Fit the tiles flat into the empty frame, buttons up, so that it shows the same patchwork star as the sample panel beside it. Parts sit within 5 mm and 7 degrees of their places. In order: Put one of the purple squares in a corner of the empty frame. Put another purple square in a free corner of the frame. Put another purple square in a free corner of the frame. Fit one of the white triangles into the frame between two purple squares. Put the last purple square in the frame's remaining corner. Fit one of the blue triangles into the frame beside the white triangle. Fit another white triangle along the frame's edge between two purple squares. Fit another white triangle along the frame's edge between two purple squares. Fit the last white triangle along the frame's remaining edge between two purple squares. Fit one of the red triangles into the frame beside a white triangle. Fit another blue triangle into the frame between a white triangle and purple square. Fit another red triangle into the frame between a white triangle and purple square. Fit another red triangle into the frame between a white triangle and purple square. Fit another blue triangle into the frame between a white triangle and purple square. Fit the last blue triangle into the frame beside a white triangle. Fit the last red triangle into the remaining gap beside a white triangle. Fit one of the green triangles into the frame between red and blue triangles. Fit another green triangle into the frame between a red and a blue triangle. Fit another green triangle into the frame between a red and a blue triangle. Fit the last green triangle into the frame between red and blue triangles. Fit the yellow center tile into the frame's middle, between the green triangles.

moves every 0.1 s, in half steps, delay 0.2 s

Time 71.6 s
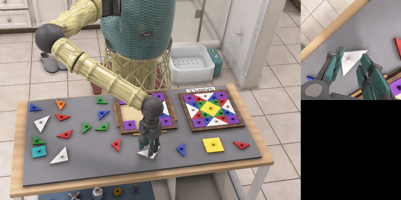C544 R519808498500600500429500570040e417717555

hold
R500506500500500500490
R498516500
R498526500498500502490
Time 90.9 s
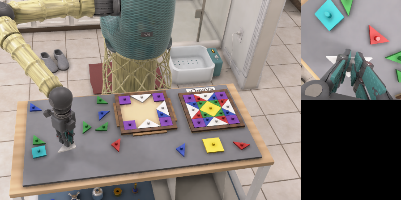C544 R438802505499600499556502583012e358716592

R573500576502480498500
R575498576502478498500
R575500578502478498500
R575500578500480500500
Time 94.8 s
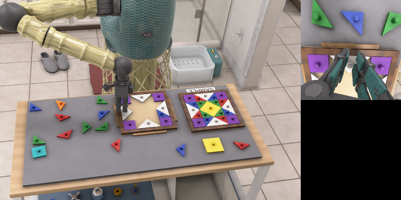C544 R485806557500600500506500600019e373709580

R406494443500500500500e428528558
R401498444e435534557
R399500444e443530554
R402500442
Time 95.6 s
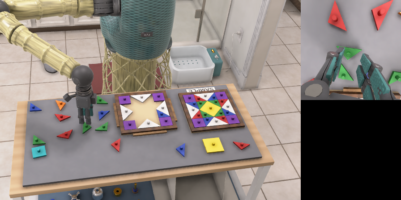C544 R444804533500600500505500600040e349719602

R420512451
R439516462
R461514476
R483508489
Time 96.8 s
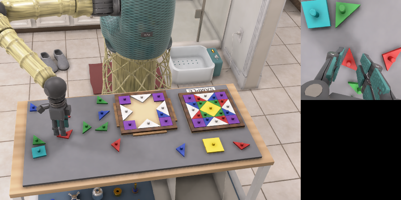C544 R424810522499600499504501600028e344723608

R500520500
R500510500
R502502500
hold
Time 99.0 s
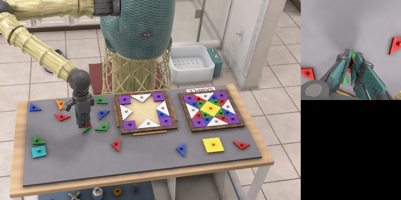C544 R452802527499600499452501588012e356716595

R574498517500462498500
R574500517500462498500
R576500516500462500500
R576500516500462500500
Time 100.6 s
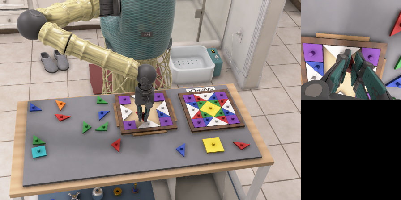C544 R516802541499600499400499494012e403708562

R555516511500466500500
R539518508500470498500
R521512505500482498500
R506504503
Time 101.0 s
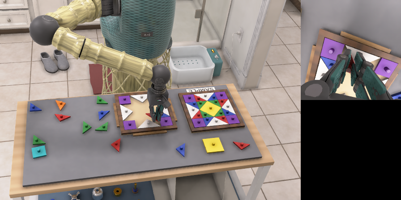C544 R528805543499600499405499469012e414710558

hold
hold
R500514500
R498526500502502500500
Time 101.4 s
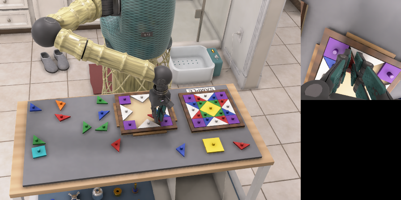C544 R529806544500600499406500467012e414711557

R500530500
R500522500
R502514498
R503508496
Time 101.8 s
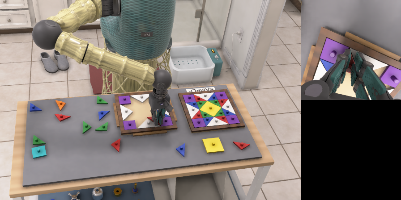C544 R528811544500600500405500468012e415714556

hold
hold
R500500500
hold
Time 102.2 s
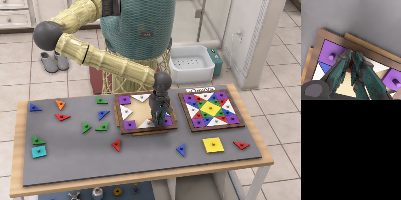C544 R529813543500600500405500468012e415714556

hold
R502500500500500502510
R502500500500500502507
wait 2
R500488500
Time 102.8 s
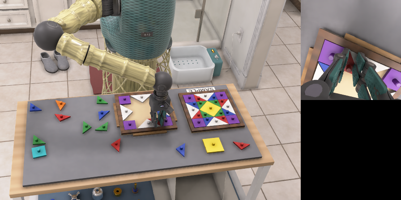C544 R529813543499600500405499468019e416714556

R500468500
R510460489
R525466467500502500500
R541482442500502500521
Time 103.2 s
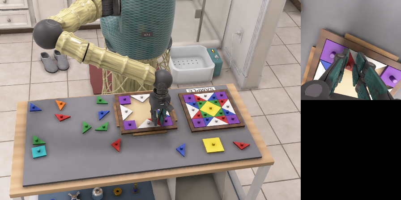C544 R529807542499600500405499468019e416711557

R555492419500502500500
R562496412498502500500
R565496409498502500500
R562500410498502500500
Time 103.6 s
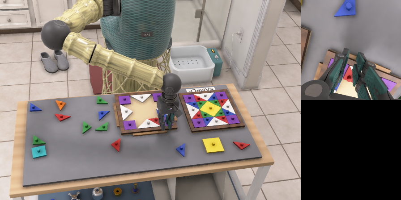C544 R540805527499600500405499469019e427712553

R560506412498502500500
R552512423
R541520442498502500500
R526516464
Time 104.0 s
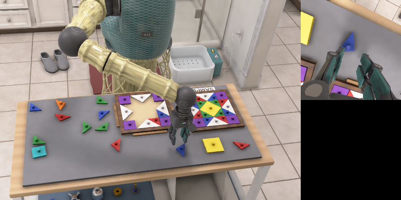C544 R553806509499600501404499470040e444717550

R510508485
hold
hold
R500500500
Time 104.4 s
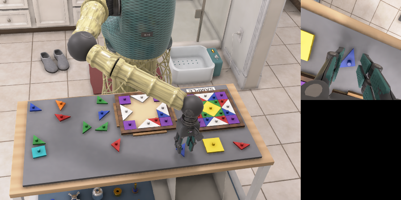C544 R556808504499600500404499471040e448720549

R500508500498502498490
R498518500
R498524502498500498487
R500526500
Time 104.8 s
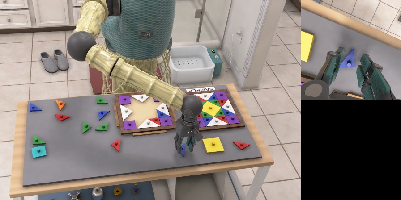C544 R556810504500600499404500472030e448721549

R502522500
R500516500
R500508500
hold
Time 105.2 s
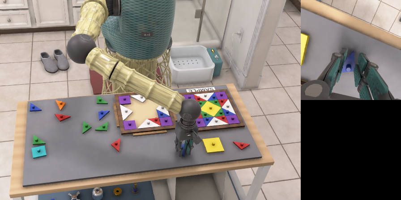C544 R556814504501600499404500472027e448723549

R500500500500500500490
R500500500500500500490
R500502500500500500490
R502500502500500500483
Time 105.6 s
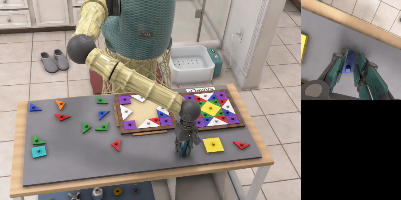C544 R556814504501600499404500472017e448723549

R502500502
hold
hold
hold
hold
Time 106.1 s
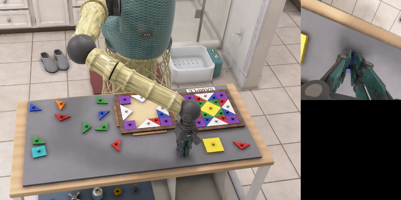C544 R556814504500600499404500472012e448723549

R500480500
R498458502500502500500
R477446517500510500500
R454450535500518500500
R429464552502522500500
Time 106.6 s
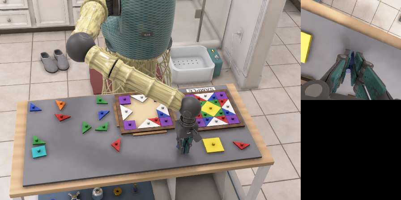C544 R554808505500600499403500475012e445719550

R414478562502522500500
R409492567502522500500e397482523
R409496567502522500500
R408500569504524501500
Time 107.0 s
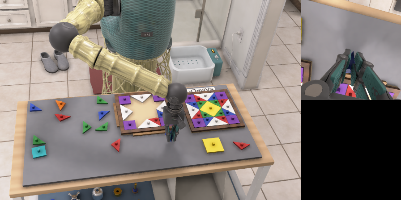C544 R537802517501600498400501490012e426712554

R409500567504524501500
R413506565502522502500
R418510560502522502500
R434518550502522502500
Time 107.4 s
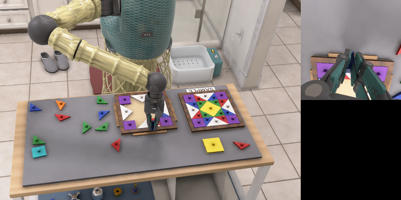C544 R518802531501600498400501507012e406709561

R450520537502518500500
R473514520502510500500
hold
R502500502
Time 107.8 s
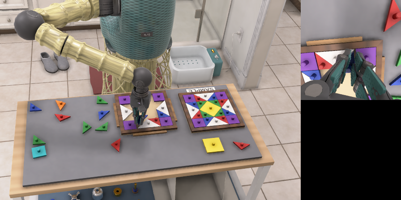C544 R507806539500600499402501519012e395709566

hold
R500502500
R500512500500500502500
R502522498
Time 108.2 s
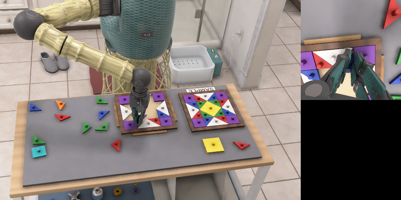C544 R507806539500600499402500519012e395709565

R502526498
R500524500
R500516500
R500508498
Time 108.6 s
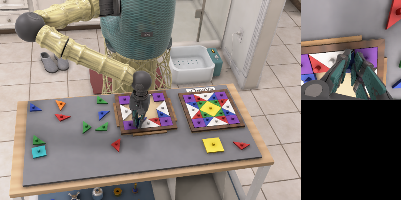C544 R507811539499600499402499520012e397711564

R500504498
hold
hold
hold
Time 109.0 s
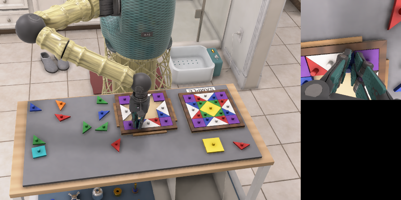C544 R507812539499600499402499520012e397712564

hold
R502500500502500500510
R502500500502500500507
R500500500500500500500
hold
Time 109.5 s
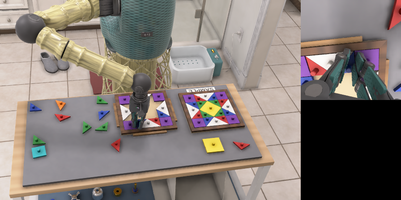C544 R507812539499600500402499519021e397712564

R500488500
R502468500
R493460491500506500500
R478466474500516500500
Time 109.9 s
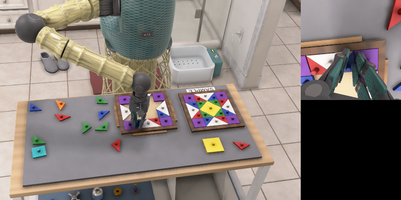C544 R507810539499600500402499520019e397711564

R463478454500524500521e469500516
R449490437500526500500e467510515
R442496428500526500500
R441498426500526500500
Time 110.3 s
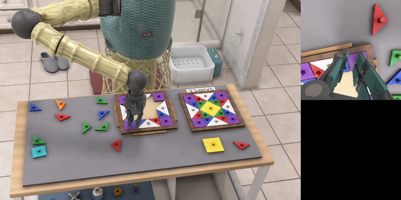C544 R500804530499600500406500534038e391710568

R442502430498526500500
R446506433498526502500
R453510440500526502500
R463516454500524500500
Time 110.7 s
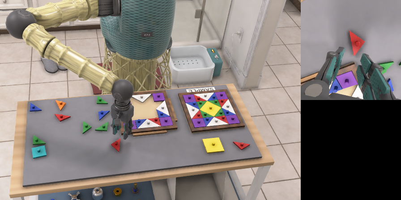C544 R487805514500600500414500552040e386712570

R476516470498516500500
R490508488
hold
hold
